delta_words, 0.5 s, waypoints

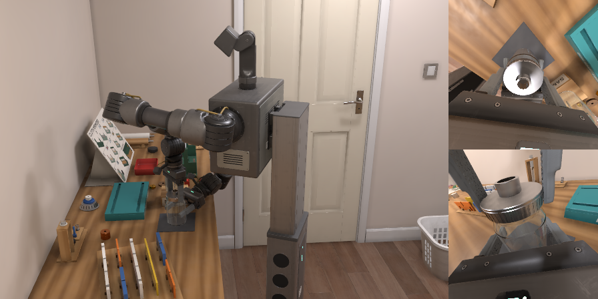R -211 959 1773, -69 24 -69, -71 0 71, 79. L -206 891 1779, 0 100 0, -56 0 83, 74. Base. Camera 1016, 0 37 93, 100 1 0

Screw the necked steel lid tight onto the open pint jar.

R right 0 tipaway 0 close 8 L left 1 cw 46 close 4 B500500500
